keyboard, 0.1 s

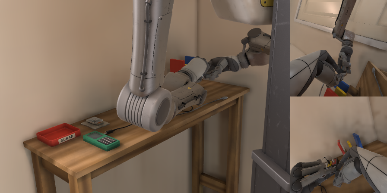R 213 346 1258, -77 47 -43, -47 3 88, 1, tips 18 38 122, 19 62 124, 7 48 70, -11 46 62. L 202 337 1246, 19 47 86, -61 75 -27, 0, tips 17 -43 133, 18 -59 134, 7 -48 68, -11 -46 61. Base. Camera 449, -1 31 95, 100 4 0

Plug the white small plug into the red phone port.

R> z5 thumb -1 -3 0 index -1 3 0 middle 0 0 2 ring 0 -1 3
